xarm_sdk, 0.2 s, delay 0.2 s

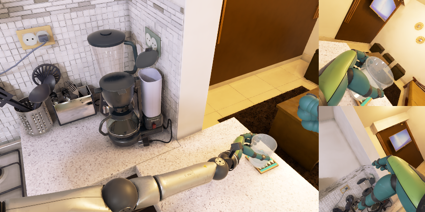R 417 -119 612, -21 96 -18, 87 27 40, 96, tips 15 -12 123, 21 106 124, 4 106 125, -13 107 122, -28 104 102. L 908 94 90, 81 -53 -24, -56 -83 -5, 74, tips 15 0 125, 21 -90 125, 4 -89 126, -12 -87 122, -27 -84 110. Camera 271 -150 767, 45 62 -64, 81 -59 0
right.set_servo_cartesian([416.7, -119.0, 611.7, 113.4, -63.8, 171.2])
right.set_gripper_position(850)
right.move_thumb(14.9, -12.0, 123.1)
right.move_index(21.1, 105.6, 124.2)
right.move_middle(3.9, 106.3, 125.3)
right.move_ring(-12.6, 106.7, 121.6)
right.move_little(-28.2, 104.3, 102.2)
left.set_servo_cartesian([907.8, 93.9, 90.1, -168.1, -75.5, -45.6])
left.set_gripper_position(655)
left.move_thumb(15.3, -0.4, 125.3)
left.move_index(20.9, -90.1, 125.5)
left.move_middle(4.2, -88.6, 125.6)
left.move_ring(-12.4, -86.6, 121.9)
left.move_little(-27.5, -84.1, 109.6)

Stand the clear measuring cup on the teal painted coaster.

right.set_servo_cartesian([416.9, -119.0, 611.6, 113.4, -63.8, 171.2])
left.set_servo_cartesian([907.4, 94.1, 88.7, -168.2, -75.5, -45.4])
left.set_gripper_position(713)
left.move_thumb(14.8, 3.5, 125.1)
left.move_index(21.1, -94.5, 125.5)
left.move_middle(3.9, -92.7, 125.5)
left.move_ring(-12.8, -90.9, 121.9)
left.move_little(-27.6, -88.3, 109.6)
